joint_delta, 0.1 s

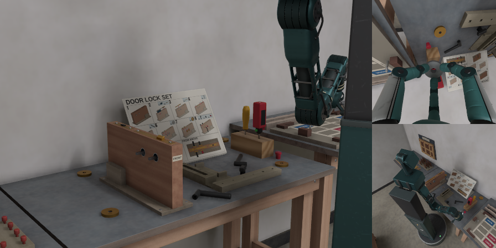R joints 101 18 109 8 -102 -120, 106 -427 199, 64 -11 -76, 68 54 49, 29, tips 0 -20 152, 20 12 152, -22 13 152. Torso joints 698. Base. Camera -189 1386 592, 40 -89 -23, -91 -41 0

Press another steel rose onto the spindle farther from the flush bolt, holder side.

R561497530648497467486t500510496i486492493m516491493 B500500500
